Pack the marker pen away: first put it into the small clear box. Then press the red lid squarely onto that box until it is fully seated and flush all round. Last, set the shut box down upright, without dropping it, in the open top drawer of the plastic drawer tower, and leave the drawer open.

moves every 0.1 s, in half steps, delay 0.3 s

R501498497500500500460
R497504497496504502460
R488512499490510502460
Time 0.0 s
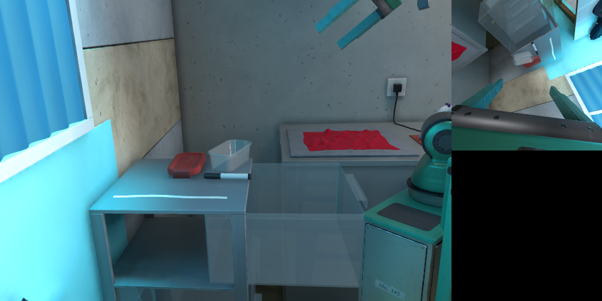C517 R571510508429564530440467427128e723490484

R478522499482516504460
R467528499476522506472
R462534497475526507500
R462534497475526507500
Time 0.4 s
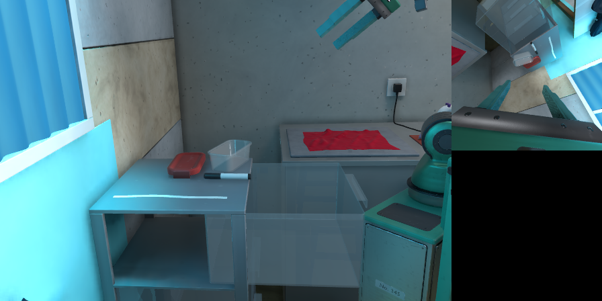C517 R569512508429564530437463431088e722489484

R462534499473526508500
R464532498473526508500
R462534497473526508500
R460534498473528508500
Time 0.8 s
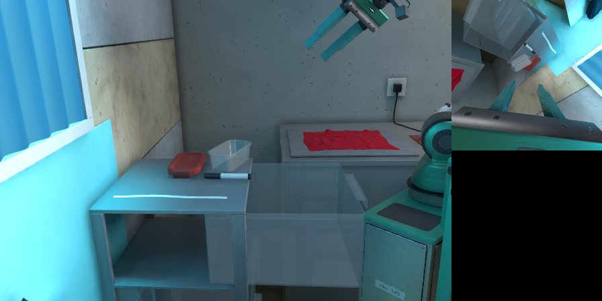C517 R561519508432567530429449452060e714484486

R462534497473526508500
R463534496473526508500
R462536497472526506500
R463534496472526506500
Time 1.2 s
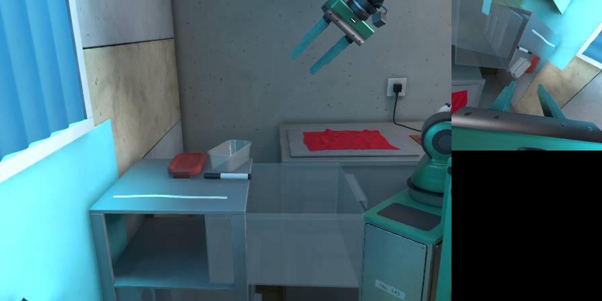C517 R553527508434569530425438478060e704479489

R462534497473526508500
R463532496473524508500
R462532499473526508500
R462534497473526508500
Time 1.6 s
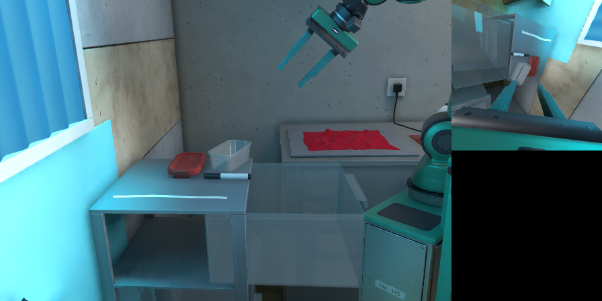C517 R544534508437572528426433507060e694474494

R461534495473526508500
R462534497473526508500
R462532497473526508500
R462534497474526505500
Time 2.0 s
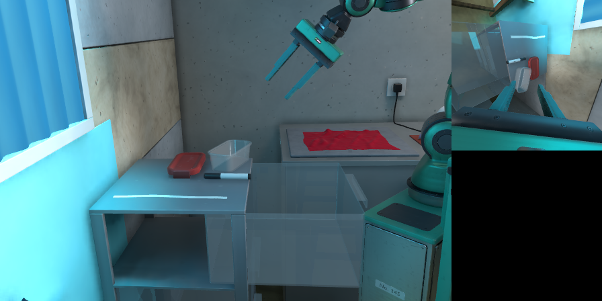C517 R536542508438574525434433533060e683470499

R462534497475526507500
R459536496473526508500
R460536498473526508500
R455540498473526508500
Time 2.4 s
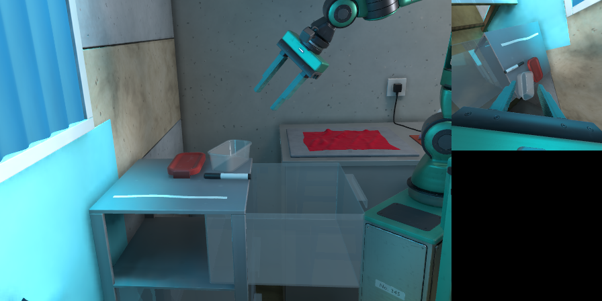C517 R528549507439576522445440558060e671468504

R457540497473526508500
R459540496473526508500
R463540496473526508500
R466540497473526508500
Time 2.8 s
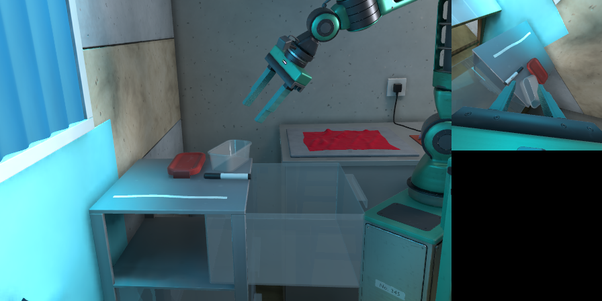C517 R519557507439577519462451578060e658467510

R471538498473526508500
R472538497473526508500
R475538498473526508500
R477538497473524508500
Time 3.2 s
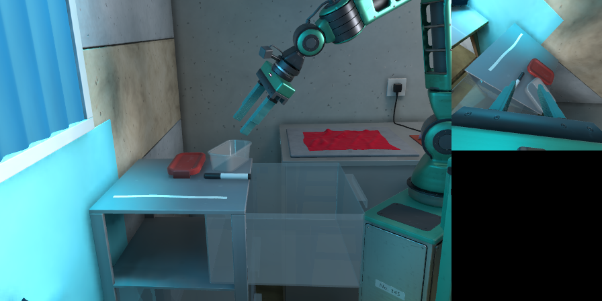C517 R511566507439577515480466592060e647468516

R481536497473524508500
R484534498475524507500
R488528499478520505500
R493520499484514503500
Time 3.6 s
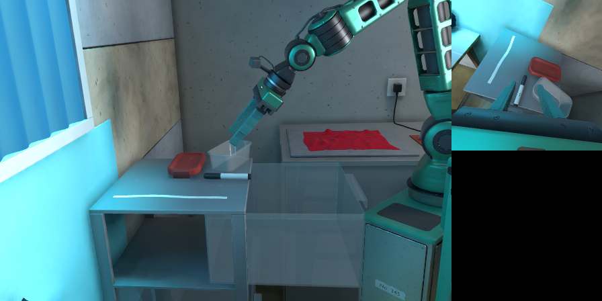C517 R505574507437577511500485599060e638469520

R498510496492508501500
R499504498
hold
hold
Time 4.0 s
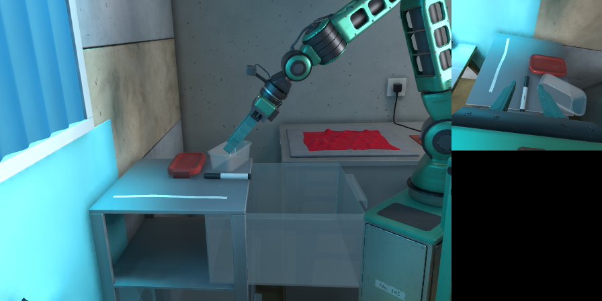C517 R503580507436576509513500599060e633471522

hold
hold
hold
R503496497
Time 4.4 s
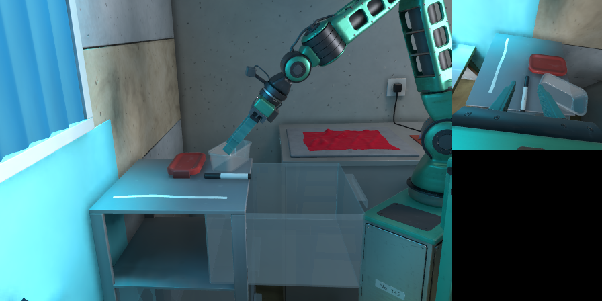C517 R503580507436576509514500599060e632471523

hold
hold
hold
R503498497498500501476
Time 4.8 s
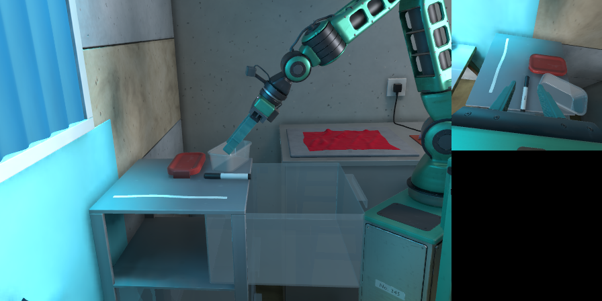C517 R503580507436576509514500599060e632471523

hold
hold
hold
hold
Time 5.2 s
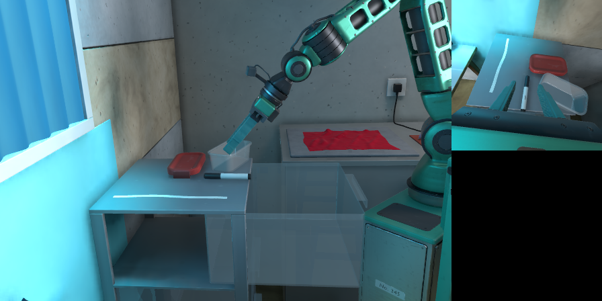C517 R503580507436576508514500599060e632471522

hold
R499504498
R496520500
R492542501
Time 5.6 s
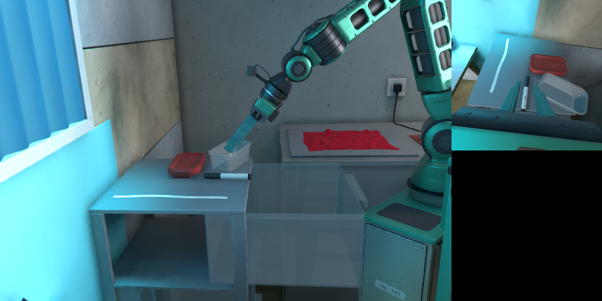C517 R503580507436576508514501599036e633471522

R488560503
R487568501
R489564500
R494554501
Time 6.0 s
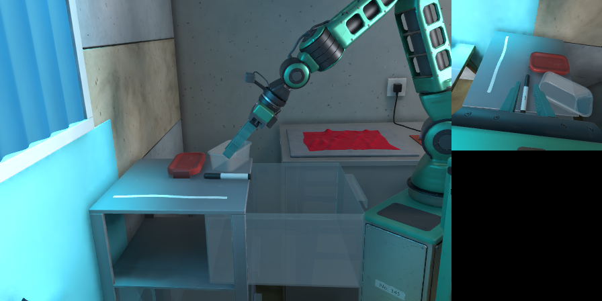C517 R502586507436576508514501599036e629472524

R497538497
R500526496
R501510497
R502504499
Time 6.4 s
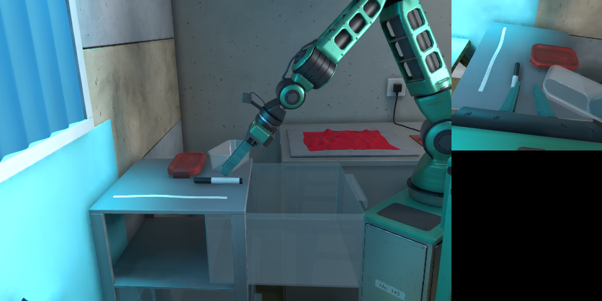C517 R499599508436576508514501599036e618476527

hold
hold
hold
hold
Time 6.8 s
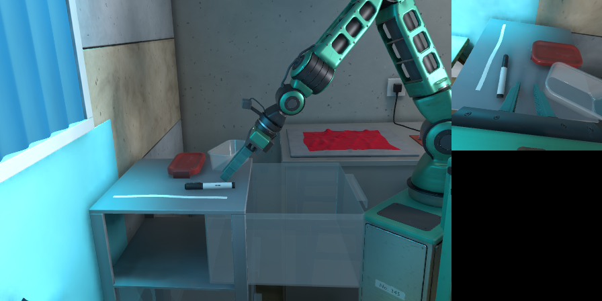C517 R499602508436576508514501599036e614478528

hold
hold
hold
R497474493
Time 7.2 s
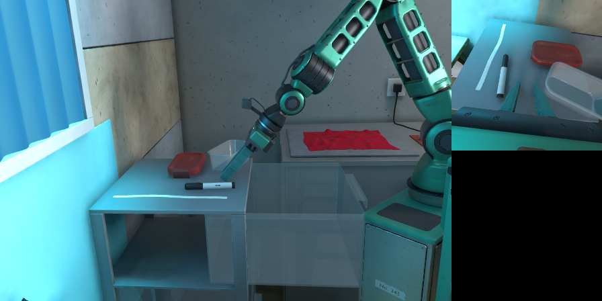C517 R499601508436576508514501599036e615478528

R491452484
R478448464502494499500
R464464444502488499500
R455484428500484500500
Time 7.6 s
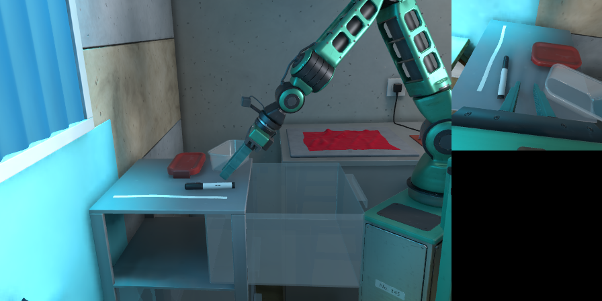C517 R499598507436576508514501599036e615477527

R453500429499482503500
R467522449
R484536474500494500500
R497540488500498500500
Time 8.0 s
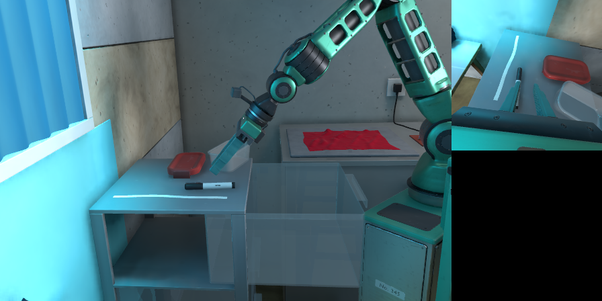C517 R491592496436577503505500600036e614478525

R499536498
R502520499
R502506499
hold
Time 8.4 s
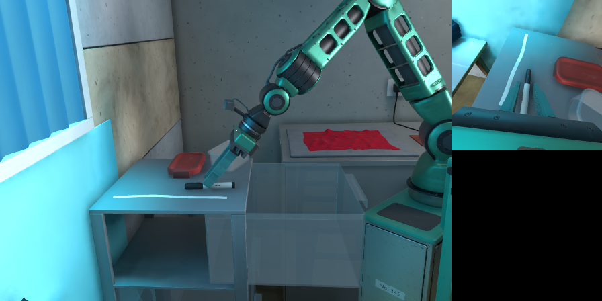C517 R488600491435576500501500600036e605482525

hold
R501498497500500500464
hold
hold
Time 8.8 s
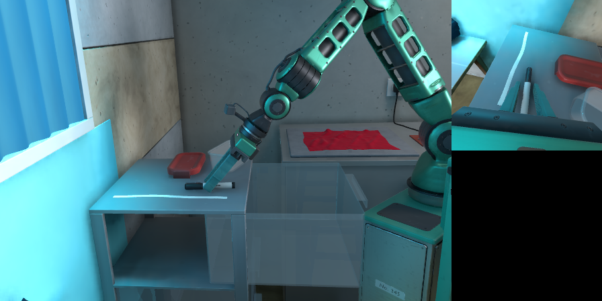C517 R488602491435576500501500600036e604483526

hold
R502498499
hold
R502494499
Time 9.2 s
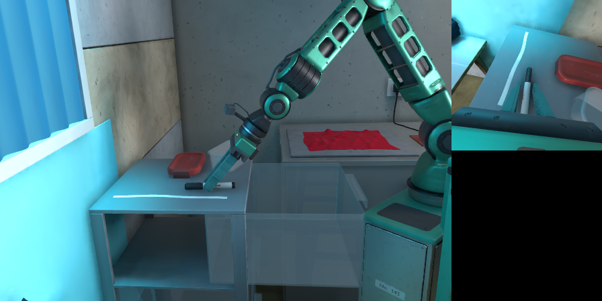C517 R488602491435576500501500600017e604483526

R503476501500496500500
R504454505500490500500
R508440518500478500500
R513436529500468500500
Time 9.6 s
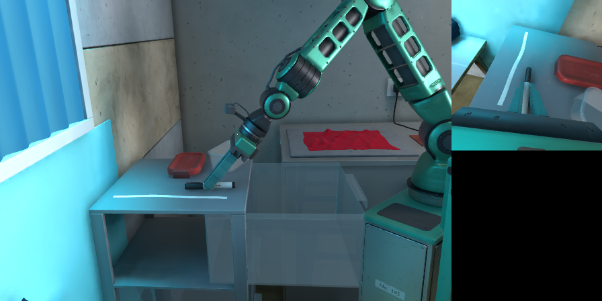C517 R488601491435576500501500600016e604483526

R516442541500462500500
R517450543500460500500
R519458548500458500500
R521464552498458501500
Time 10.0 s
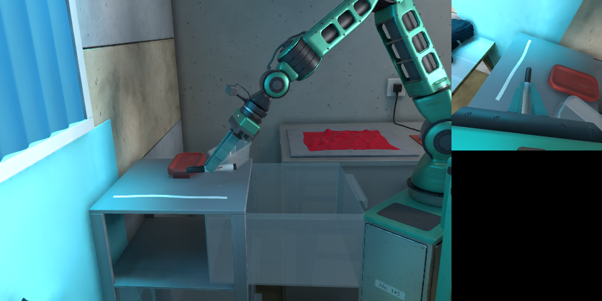C517 R489589496436576489484500599016e614478529

R521474558498460501500
R523480562500460500500
R524488566499460498500
R526494569499460498500
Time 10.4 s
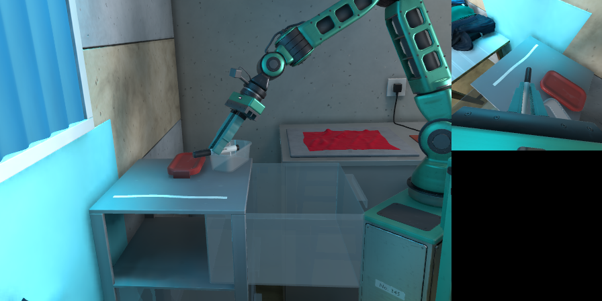C517 R493581506442576472456500590016e624475536

R527500571497460499500
R528500569498460501500
R526506569500460500500
R524508559500464500500
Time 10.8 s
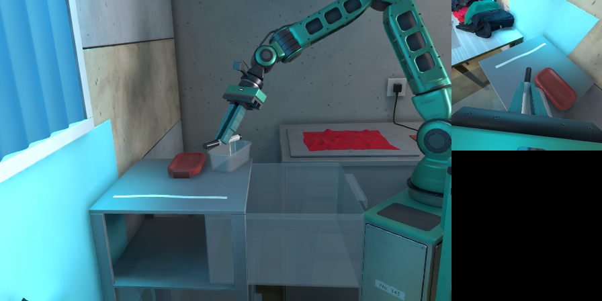C517 R498579520452576456432500574016e625477547

R516512541500472500500
R508512518500482500500
R503508501500490500500
hold
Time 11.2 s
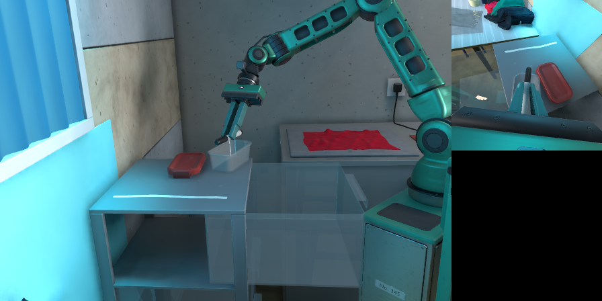C517 R503581534466576445415500553016e621484560

hold
hold
R501518497
R499542498500498500500e467534534
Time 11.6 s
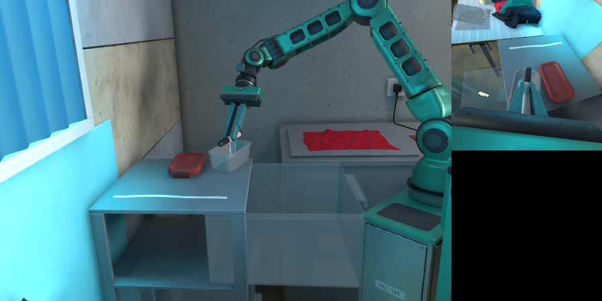C517 R503582536469576443412500547016e618487564

R499560498e462540538
R500562500
R502554499
R502540499
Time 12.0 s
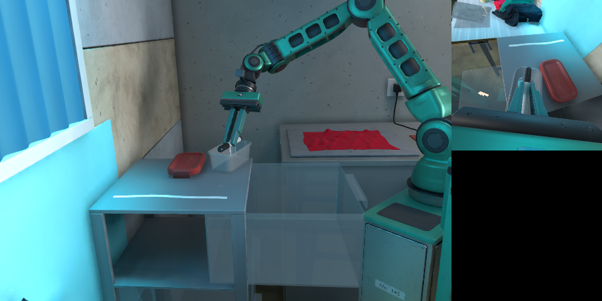C517 R503588536470576442411500546016e617488565

R501528497
R503520497
R502510499
hold
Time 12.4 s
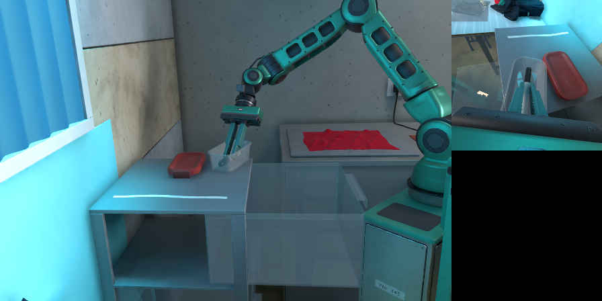C517 R503599536470576442411500546016e613491568

hold
R502500499502500499514
hold
hold
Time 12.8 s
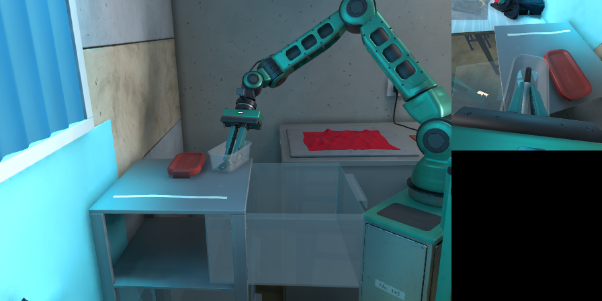C517 R503601535470576442411500546016e612492568

hold
hold
R502500499500500500500
R502486499
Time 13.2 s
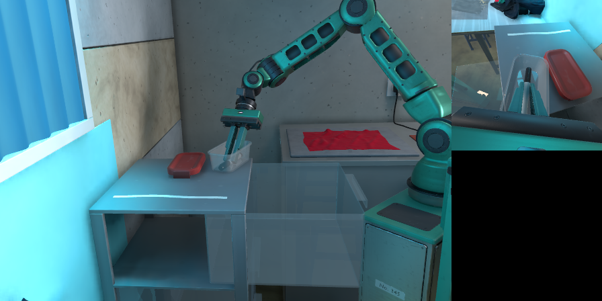C517 R503601535470576443411500546028e612492568

R502464499
R501440497506498499500
R502428499515492495500
R494426496523486492500
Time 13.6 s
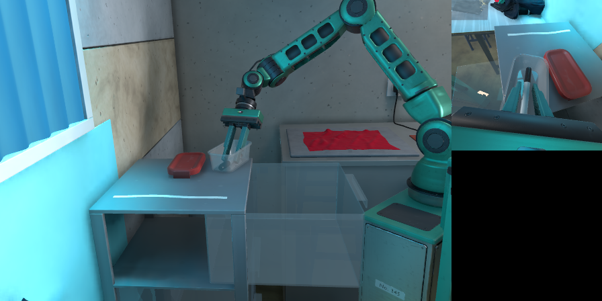C517 R503599536470576442411500546030e612492568

R483436496529484492500
R467456495531484491500
R449478494531484491500
R432494495531484491500
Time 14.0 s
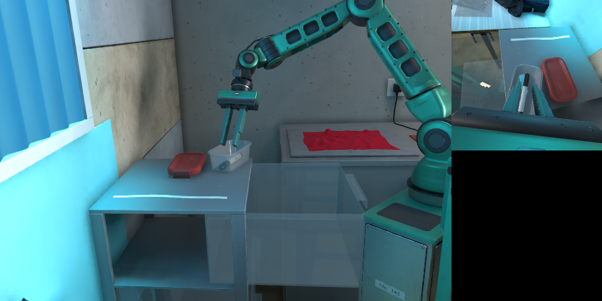C517 R502585536476583450408498540030e614487561

R427500493531482491500
R422504492533482490500
R422506492534484492500
R429508492532484493500
